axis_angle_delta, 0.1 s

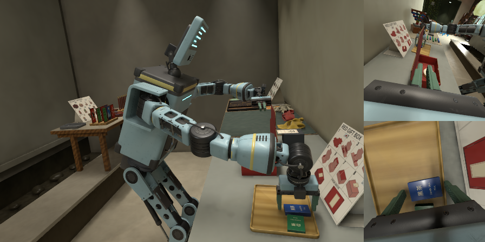R 631 -399 29, -2 27 -96, 100 6 0, 98. L 530 220 250, 8 -96 -26, -100 -8 0, 11. Base. Camera 535 -1250 546, -31 93 -22, 95 29 -11

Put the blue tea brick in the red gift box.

right position: 0.0 -0.1 -0.6; rotation: -0.09 -0.90 -0.42 0.2; gripper: 9.8
left position: 0.0 0.0 0.0
base: 0.0 0.0 0.0
